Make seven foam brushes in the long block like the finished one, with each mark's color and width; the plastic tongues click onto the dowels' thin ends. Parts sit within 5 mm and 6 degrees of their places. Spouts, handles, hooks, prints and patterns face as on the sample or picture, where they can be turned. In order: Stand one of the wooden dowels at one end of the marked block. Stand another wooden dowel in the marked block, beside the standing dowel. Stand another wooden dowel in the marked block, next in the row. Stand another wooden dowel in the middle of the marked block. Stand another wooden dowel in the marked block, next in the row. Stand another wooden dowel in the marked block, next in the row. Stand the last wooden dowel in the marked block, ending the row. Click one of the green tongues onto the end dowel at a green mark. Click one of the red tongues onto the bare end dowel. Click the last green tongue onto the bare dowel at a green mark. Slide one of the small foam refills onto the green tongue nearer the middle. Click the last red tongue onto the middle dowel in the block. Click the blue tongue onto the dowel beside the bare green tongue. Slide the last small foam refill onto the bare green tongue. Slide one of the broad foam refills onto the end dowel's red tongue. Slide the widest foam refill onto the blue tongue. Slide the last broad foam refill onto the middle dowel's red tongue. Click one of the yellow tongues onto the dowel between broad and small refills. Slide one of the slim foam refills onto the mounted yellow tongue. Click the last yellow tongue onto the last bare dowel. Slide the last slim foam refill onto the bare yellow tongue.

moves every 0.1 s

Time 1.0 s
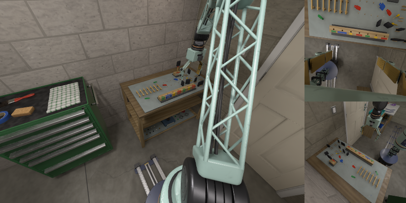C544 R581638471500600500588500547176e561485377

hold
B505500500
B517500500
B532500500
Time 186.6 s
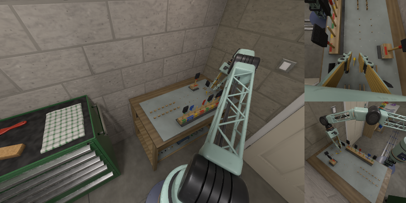C544 R656682486462591485465501594030e625578401

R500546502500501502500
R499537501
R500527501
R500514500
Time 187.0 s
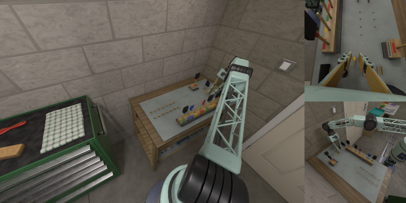C544 R656695486460590485466501594030e627594402

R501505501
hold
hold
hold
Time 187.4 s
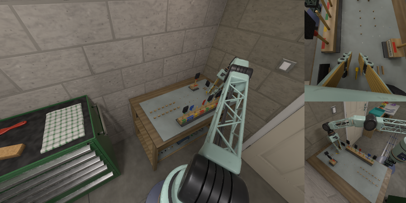C544 R656696486460591485466500594030e627594402

hold
R503496498501499499500
R506490496502499497500
R511480492502498494500
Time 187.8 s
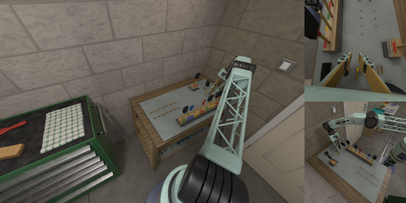C544 R658694485462592486465500594030e627588402

R515474489503497492500
R521472484504497491500
R526474480504497490500
R531480477504496489500
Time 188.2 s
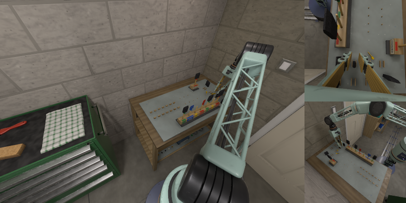C544 R667683478474596490461499592030e626561397

R535486474504496489500
R537493472504496489500
R537500473504497489500
R526507480504497489500
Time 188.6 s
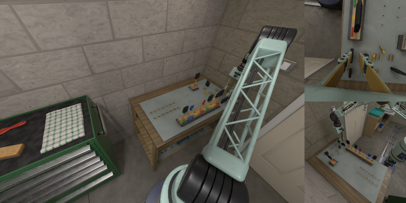C544 R681681468487599496456498590030e629543388

R513513490503497489500
R504514498502497491500
R501511501501498494500
R500505500501499496500
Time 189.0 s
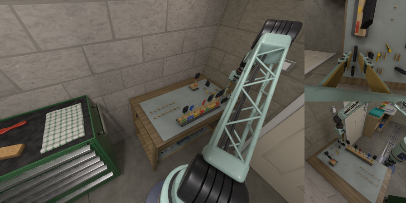C544 R685686465499600500453500588030e627537386

hold
hold
hold
hold
hold
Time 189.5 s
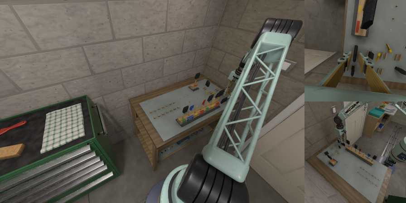C544 R684686465500600500453500588030e626536386

R500508500
R500517500
R500528500
R500532500
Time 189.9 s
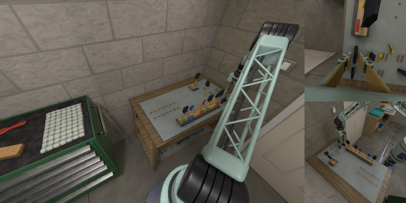C544 R684693465500600500453500588030e627540388

R500529500500500500500
R500522500
R500511500
R500506500
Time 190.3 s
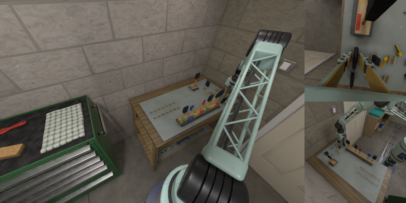C544 R684702465500600499453501588030e629547390

hold
hold
hold
R500500500500500500470
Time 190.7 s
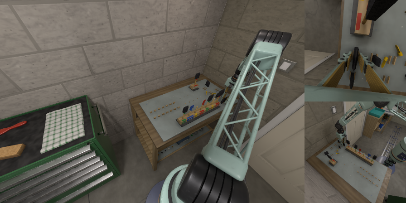C544 R684703465500600500453500588030e628547390

hold
hold
hold
hold
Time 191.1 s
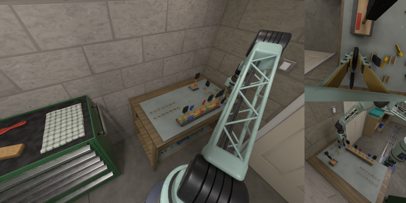C544 R684703465500600500453500588015e628547390

hold
R500497500
R500490501
R500478500
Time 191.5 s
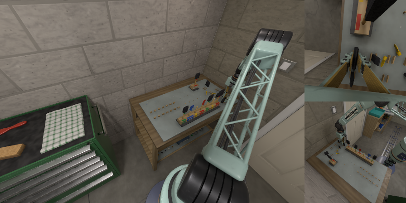C544 R684701465500600500453500588015e628546389

R500465500
R500456499
R500452500
R500451500
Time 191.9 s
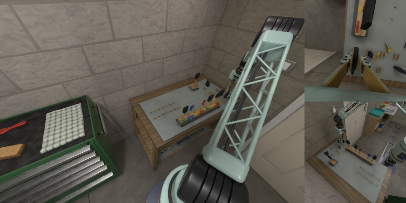C544 R684682465501600501453500588015e625534385

R500451500
R500452500
R500454501
R500457500
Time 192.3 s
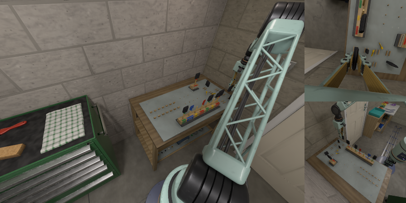C544 R684661465501600500453500588015e622523381

R500460500
R496466498
R489471495
R479478489
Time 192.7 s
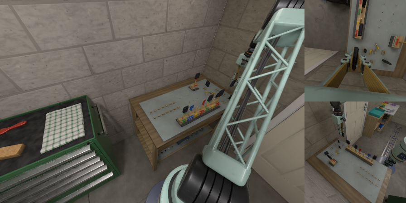C544 R681647463500600500453500588015e619514377

R471484485
R462491480
R455496477
R451499475
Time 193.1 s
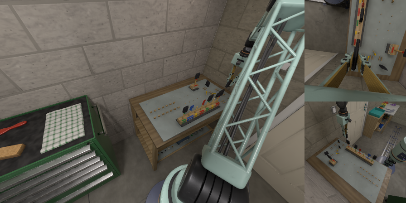C544 R664644455501600501453500588015e609499371

R451499474
R451500474
R450500475
R451500475
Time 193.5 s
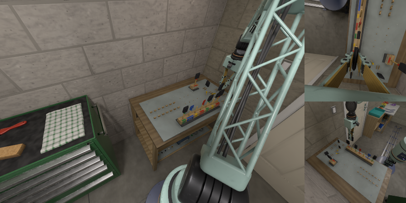C544 R643644444502600501453500588015e597486365

R451500475
R451499475
R451500475
R451500474
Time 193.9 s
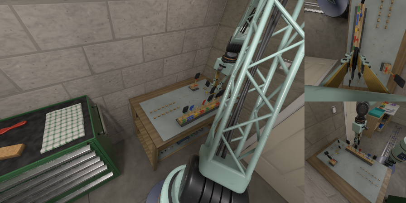C544 R622644433502600501453500588015e585476359

R451501475
R450502475
R451504475
R452507475
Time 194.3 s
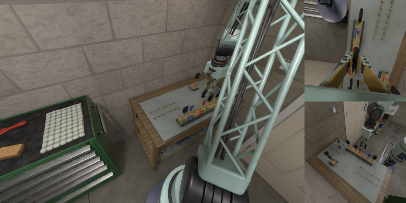C544 R601645422502600501453500588015e574469354

R453509476
R454512477
R456514478
R465517482
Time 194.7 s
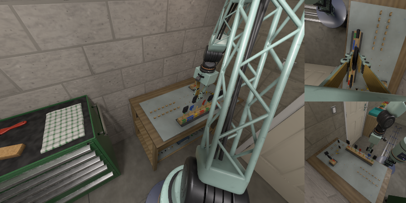C544 R582650412502600500453500588015e564466352

R480518490
R493516497
R499511500
R500506501
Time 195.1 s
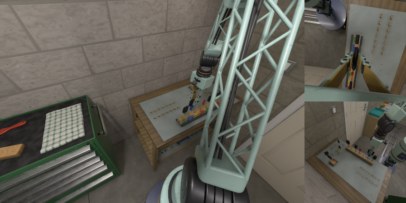C544 R579656411500600499453501588015e563468356

hold
hold
hold
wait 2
R500502500
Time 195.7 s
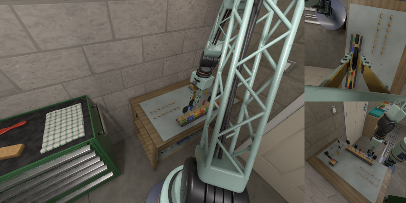C544 R579656411500600500453500588015e563468356

R500505500
R500508500
R500509499
R500513499
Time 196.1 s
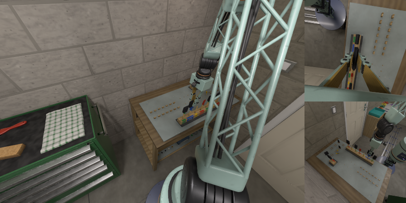C544 R579660411500600499453500588015e564470359

R500517500
R500519501
R500519500
R500516499
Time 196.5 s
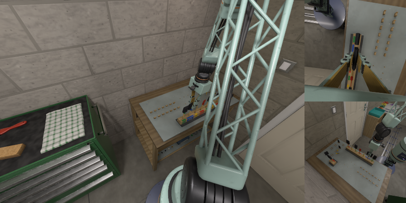C544 R579667411500600499453500588015e565475364

R500514499
hold
R500504500
R500502500
R500500500
R500499500
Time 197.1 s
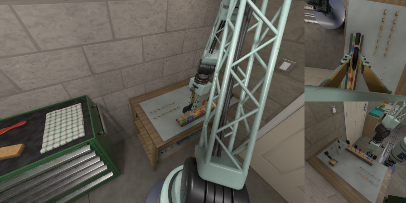C544 R579668411500600500453500588015e566476366

hold
hold
R500500500500500500515
hold
hold
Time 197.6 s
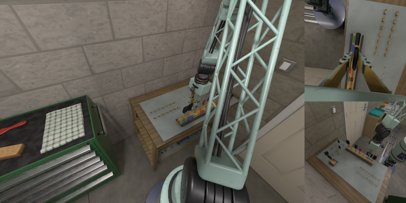C544 R579668411500600500453500588027e566476365

hold
hold
hold
R500497500
R500493500
